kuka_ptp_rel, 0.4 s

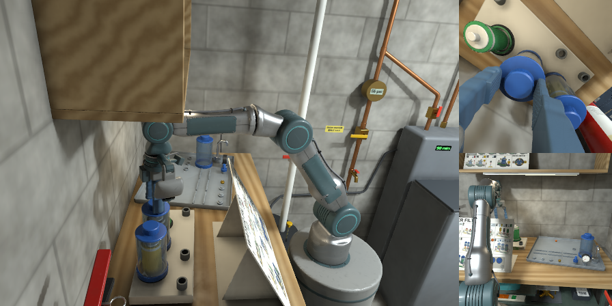R joints -41 31 60 0 89 -12, 501 408 191, 1 0 -100, -80 60 -1, 53. Torso joints 32. Base. Camera 51 1014 720, 34 -84 -42, -91 -40 7

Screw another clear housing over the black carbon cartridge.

PTP_REL {A1 1.44, A2 -2.65, A3 4.27, A4 0.16, A5 -1.37, A6 -50.13}
